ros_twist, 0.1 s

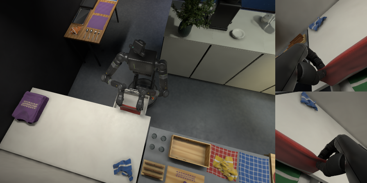R 472 -121 935, 21 -1 -98, 98 0 21, 3, tips 13 39 124, 16 57 125, 3 56 126, -12 50 122, -27 51 110. L 471 74 932, 20 0 -98, -98 0 -20, 3, tips 13 -40 123, 16 -57 125, 4 -58 125, -13 -51 121, -27 -53 109. Base. Camera 847 226 2453, -35 -13 -93, -26 97 -4

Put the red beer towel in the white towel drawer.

right_twist: {linear: {x: -0.082, y: -0.038, z: -0.034}, angular: {x: 0.00, y: 0.00, z: 0.00}}
right_gripper: {position: 0.000}
right_thumb: {thumb_x: 0.000, thumb_y: 0.000, thumb_z: 0.000}
right_index: {index_x: 0.000, index_y: 0.000, index_z: 0.000}
right_middle: {middle_x: 0.000, middle_y: 0.000, middle_z: 0.000}
right_ring: {ring_x: 0.000, ring_y: 0.000, ring_z: 0.000}
right_little: {little_x: 0.000, little_y: 0.000, little_z: 0.000}
left_twist: {linear: {x: -0.080, y: -0.040, z: -0.039}, angular: {x: 0.00, y: 0.00, z: 0.00}}
left_gripper: {position: 0.000}
left_thumb: {thumb_x: 0.000, thumb_y: 0.000, thumb_z: 0.000}
left_index: {index_x: 0.000, index_y: 0.000, index_z: 0.000}
left_middle: {middle_x: 0.000, middle_y: 0.000, middle_z: 0.000}
left_ring: {ring_x: 0.000, ring_y: 0.000, ring_z: 0.000}
left_little: {little_x: 0.000, little_y: 0.000, little_z: 0.000}
cmd_vel: {linear: {x: 0.000, y: 0.000}, angular: {z: 0.00}}
